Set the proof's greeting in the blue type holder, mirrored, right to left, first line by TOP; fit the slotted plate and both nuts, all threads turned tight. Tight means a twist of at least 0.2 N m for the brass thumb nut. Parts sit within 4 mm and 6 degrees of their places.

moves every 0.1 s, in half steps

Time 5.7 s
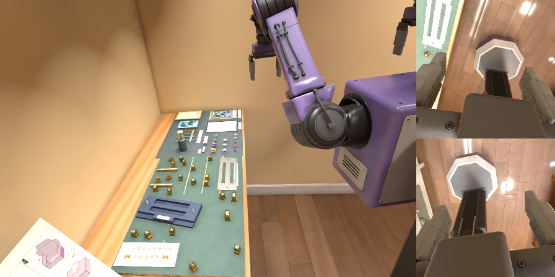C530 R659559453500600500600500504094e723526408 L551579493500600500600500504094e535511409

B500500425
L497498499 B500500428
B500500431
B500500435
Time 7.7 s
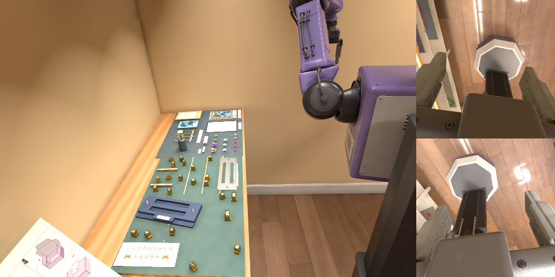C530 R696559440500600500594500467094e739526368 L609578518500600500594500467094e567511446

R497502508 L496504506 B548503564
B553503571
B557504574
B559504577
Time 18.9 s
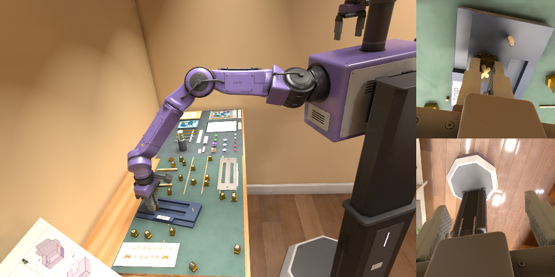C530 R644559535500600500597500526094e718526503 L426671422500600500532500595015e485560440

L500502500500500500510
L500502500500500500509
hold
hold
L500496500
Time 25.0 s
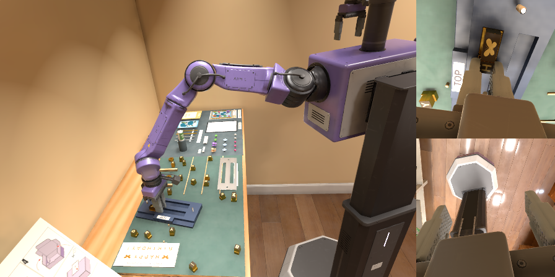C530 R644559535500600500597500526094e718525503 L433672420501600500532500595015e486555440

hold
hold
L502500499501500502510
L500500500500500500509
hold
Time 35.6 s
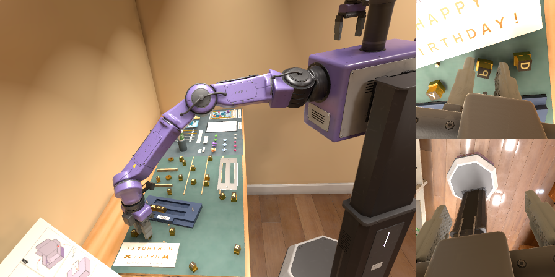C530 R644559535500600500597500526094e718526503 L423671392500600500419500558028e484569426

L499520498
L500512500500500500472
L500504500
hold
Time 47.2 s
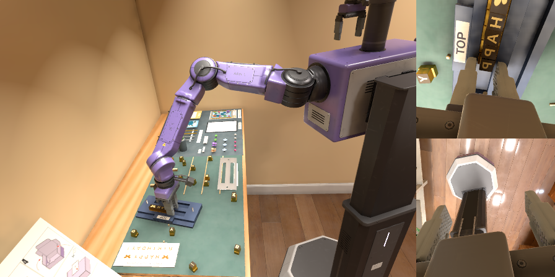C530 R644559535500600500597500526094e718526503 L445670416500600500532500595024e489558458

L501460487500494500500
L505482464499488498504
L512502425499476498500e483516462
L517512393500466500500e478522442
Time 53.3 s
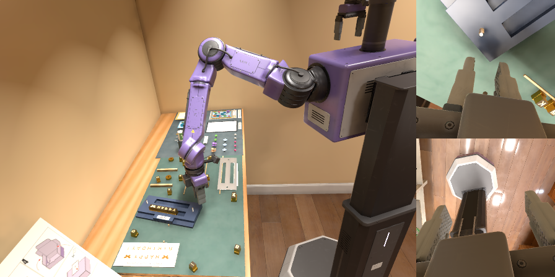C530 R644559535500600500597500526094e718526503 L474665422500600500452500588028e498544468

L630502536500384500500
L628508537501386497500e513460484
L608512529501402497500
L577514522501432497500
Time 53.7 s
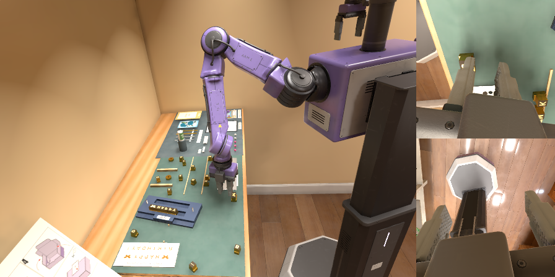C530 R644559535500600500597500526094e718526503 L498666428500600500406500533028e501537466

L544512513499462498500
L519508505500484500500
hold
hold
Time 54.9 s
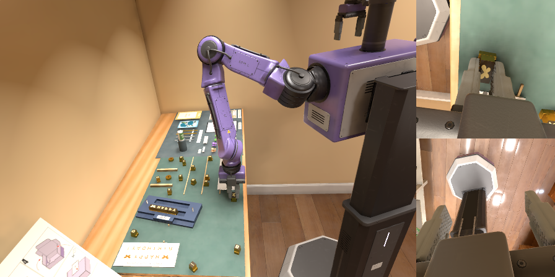C530 R644559535500600500597500526094e718526503 L503674430500600500401500515015e498543466

hold
hold
L499498498
L499476498
L497450499500502500500
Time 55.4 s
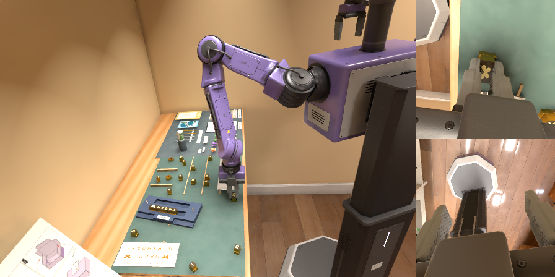C530 R644559535500600500597500526094e718526503 L503673430500600500401500515015e498542466

L488436496500512500500
L473440491500528500500
L440462478500560500500
L407484469500590500500
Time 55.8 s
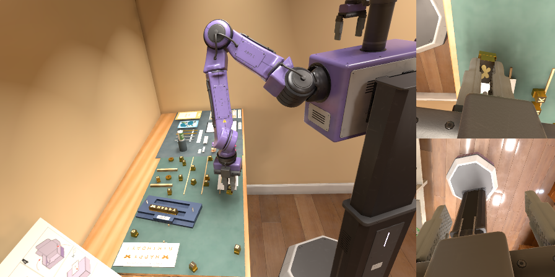C530 R644559535500600500597500526094e718526503 L498662429500600500406500533015e504532465

L386498460500610500500
L379502459500618500500e473550508
L381500458500618500500e470552499
L384500459501618502500e467550487
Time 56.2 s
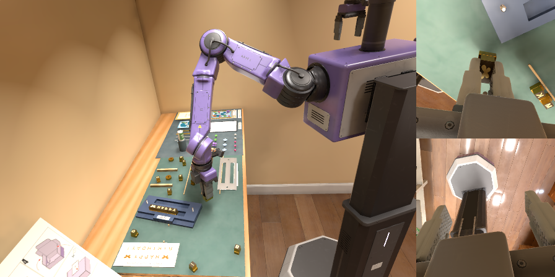C530 R643559535500600500597500526094e719525503 L476662421501600500453500588015e499540466

L386502460501616502500
L389506461499610503500
L414510471499584503500
L443510481501554502500
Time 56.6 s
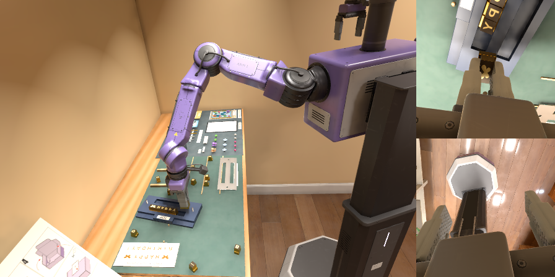C530 R644559535500600500597500526094e719526503 L456663414501600500521500598015e493548461

L474506493501526502500
hold
hold
hold
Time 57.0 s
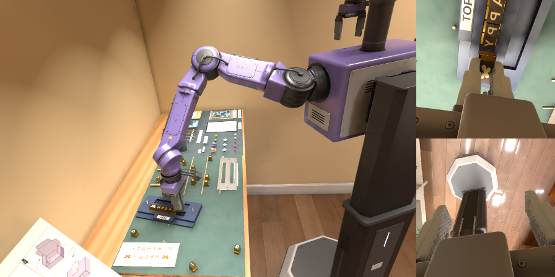C530 R644559535500600500597500526094e718525503 L452664413500600500532500595015e491550459

L500500500
L500502500500500500500
L500510500
L502518499
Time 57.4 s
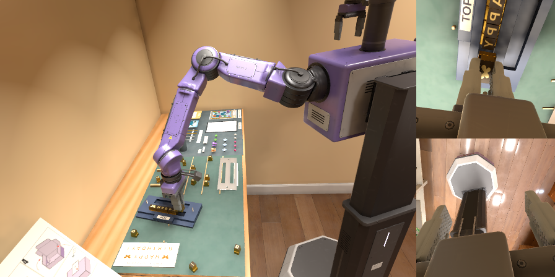C530 R644559535500600500597500526094e718525503 L452665413500600500532500595015e491550458

L502522499
L500520500
L500518500
L500516500e496516501
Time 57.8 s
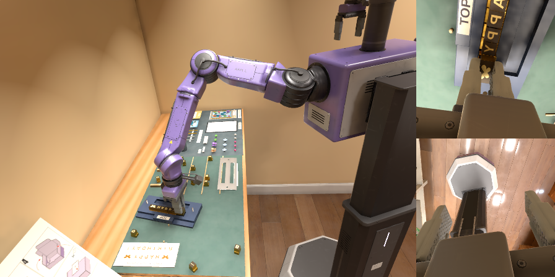C530 R644559535500600500597500526094e718525503 L452669413500600500532500595015e490553457

L500516500e496516501
L500514500e497512499
L500510500
hold
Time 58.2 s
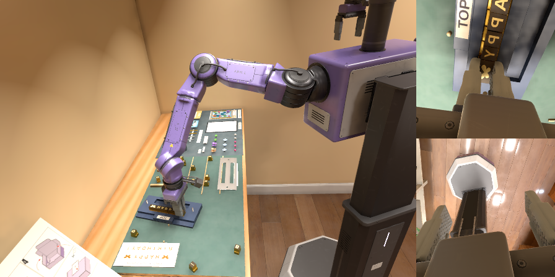C530 R644559535500600500597500526094e718526503 L452672413500600500532500595015e489555457

hold
hold
L500500500500500500510
L500500500500500500509
hold
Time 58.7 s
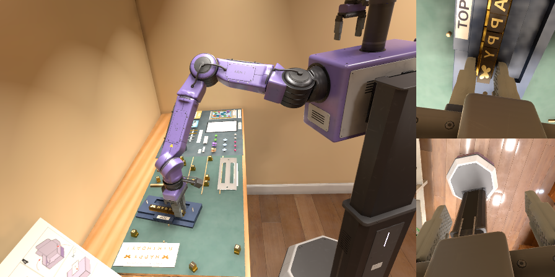C530 R644559535500600500597500526094e718526503 L452672413500600500532500595024e489555457

hold
L500486500
L500462500
L507456497
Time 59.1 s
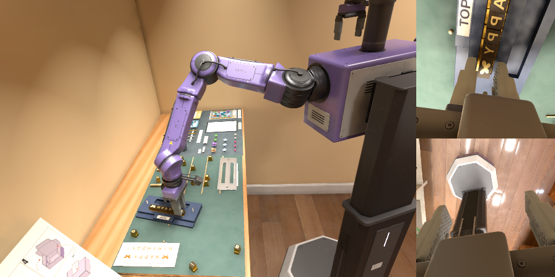C530 R644559535500600500597500526094e718526503 L452668413500600500532500595024e490553458

L517470487
L537490469500502500504
L561500447500504500500
L582502430500506500500e493490471
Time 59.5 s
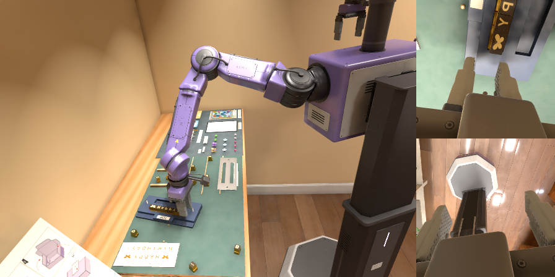C530 R644559536500600500597500526094e718526503 L460665406500600500534500594028e491550456

L592500422500506500500e491492465
L598498420500506500500e489500466
L598498420499506498500
L598500420499506498500
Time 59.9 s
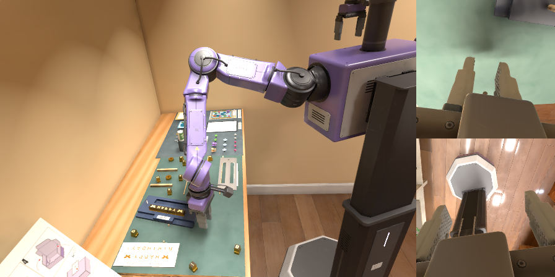C530 R644559535500600500597500526094e718525503 L478665391500600500538500593028e489549449

L596502420500506500500
L595504418500506500500
L592508422500506500500
L579512433499506498500
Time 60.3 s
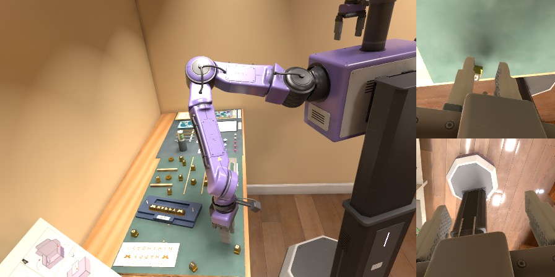C530 R644559535500600500597500526094e718525503 L494666378500600500541500591028e486554439

L557514452
L532510473
L513506491
hold
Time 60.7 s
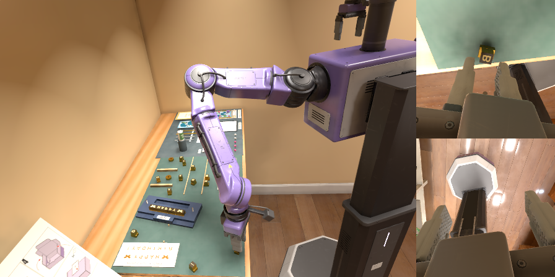C530 R644559535500600500597500526094e719525503 L502668371500600500542500591028e485558432

hold
hold
hold
L500510500501504502500
L500520500501508502500
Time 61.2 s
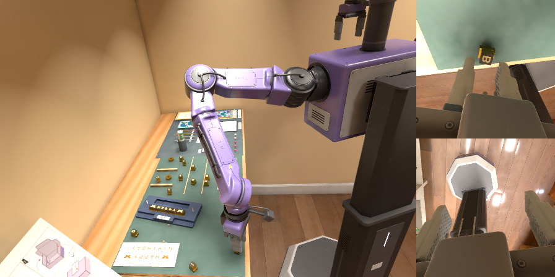C530 R644559535500600500597500526094e719525503 L502669371500600500543500590028e485558432

L500526500
L500524500
L499518498
L500514500500500500472
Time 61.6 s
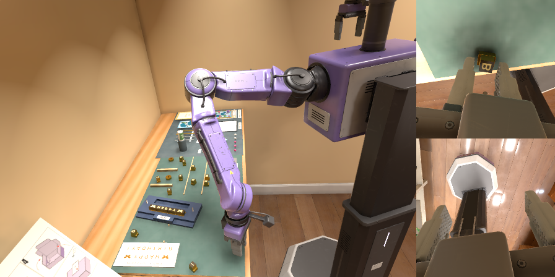C530 R644559535500600500597500526094e718525503 L502673371500600500545500589028e485560429

hold
hold
hold
L500498500
L500476500
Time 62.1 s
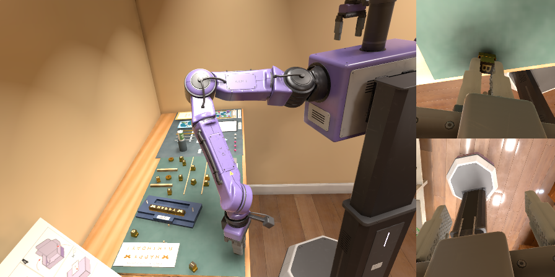C530 R644559535500600500597500526094e718525503 L502674371500600500545500589015e485560429

L498450501
L490436508
L476440522
L447462546500498500500
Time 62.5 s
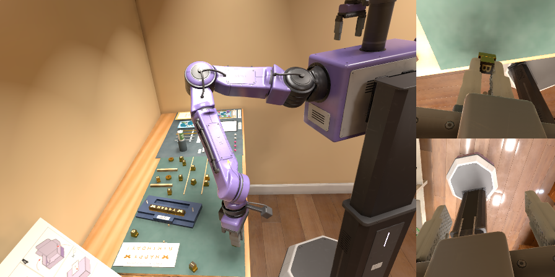C530 R644559535500600500597500526094e718525503 L500664373500600500545500589015e485555436

L420484565500496500500
L402498580500494500500
L397500584500494500500
L397500584500494500500
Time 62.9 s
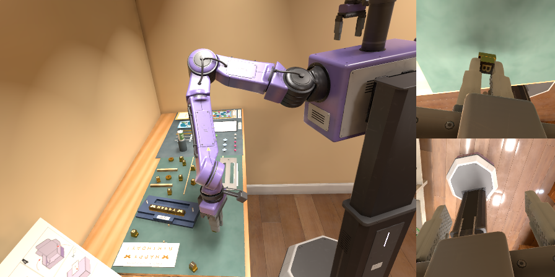C530 R644559535500600500597500526094e718525503 L484662387500600500542500591015e488549447

L397498584500494500500
L397498584500494500500e514500548
L396500585500494500500
L396500585503494501500
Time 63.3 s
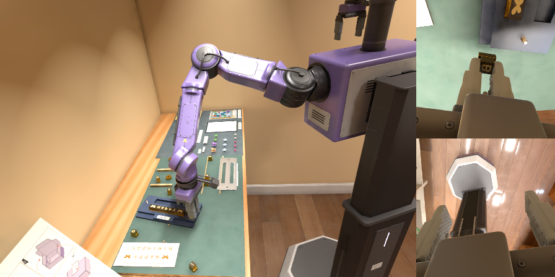C530 R644559535500600500597500526094e719525503 L464662403500600499539501592015e491548457

L396500585503494501500
L397498584501494502500e504524526
L397500584500494500500e500534523
L399504584500494500500e498538516
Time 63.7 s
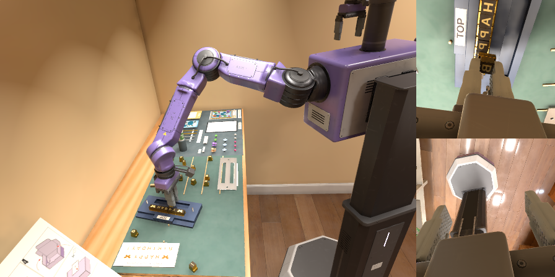C530 R644559535500600500597500526094e719526503 L445662419500600500536500593015e492552461

L406508579501494502500e491544505
L427510560e490536497
L453510539501496502500
L477504518
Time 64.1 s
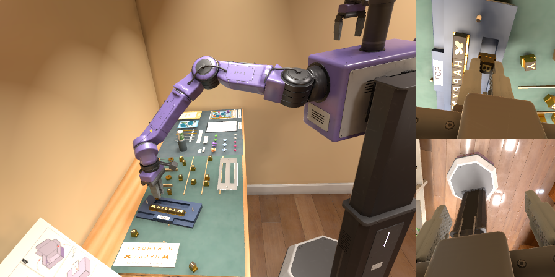C530 R643559536500600500597500526094e719526503 L430664431500600500533500594015e491559462

hold
hold
hold
hold
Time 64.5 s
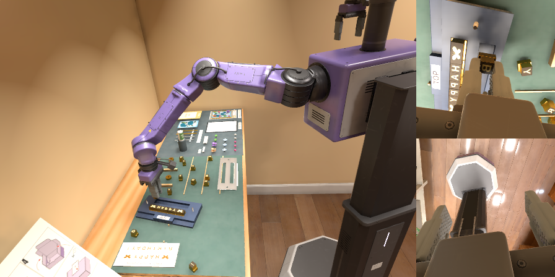C530 R644559535500600500597500526094e719525503 L429664432500600500532500595015e490560462

L498510501
L496520501
L498524501
L497522499
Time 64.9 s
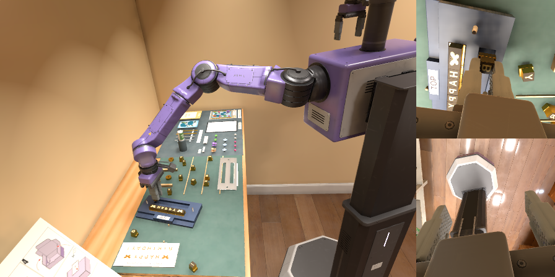C530 R644559535500600500597500526094e718525503 L429667432500600500532500595015e490562461

L500518500
L500516500
L501516502
L500516500
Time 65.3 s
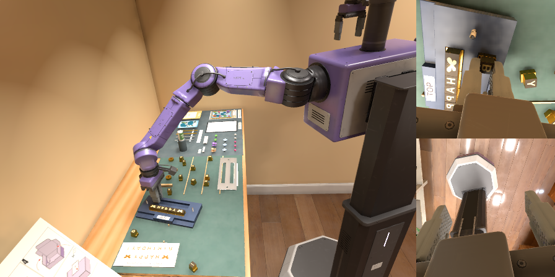C530 R644559535500600500597500526094e718525503 L428671432500600500532500595015e489564460

hold
hold
hold
hold
L500500500500500500510
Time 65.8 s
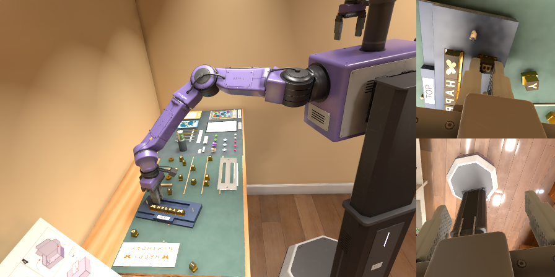C530 R644559535500600500597500526094e718525503 L428672432500600500532500595015e489565459

L500500500500500500509
hold
hold
L500486500
L500462500
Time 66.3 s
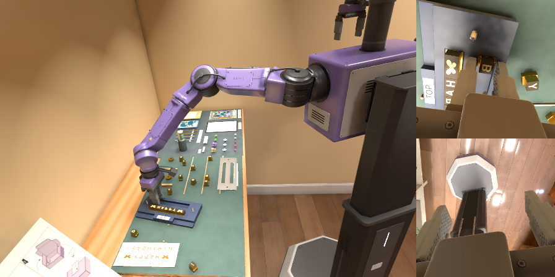C530 R644559535500600500597500526094e718525503 L428671432500600500532500595024e489565459

L503456507
L510470520500496500500
L518490547499492498504e521486537
L527498582500486500500e529492558
